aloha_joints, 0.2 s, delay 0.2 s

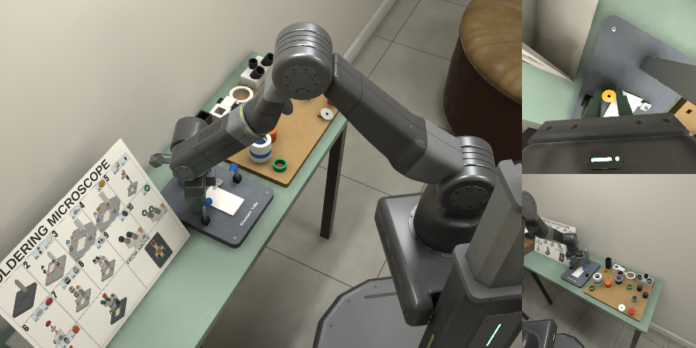R joints -78 58 75 0 47 -5, 245 541 27, 0 -1 -100, 99 -13 1, 25. Torso joints 417. Base. Camera -688 505 1236, 63 -8 -77, -13 -99 -1
[-1.356, 1.009, 1.311, -0.007, 0.824, -0.080, 0.23, 0.417, 0.000, 0.000, 0.000]

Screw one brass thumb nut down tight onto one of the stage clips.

[-1.357, 1.009, 1.313, -0.008, 0.820, 0.798, 0.19, 0.417, 0.000, 0.000, 0.000]
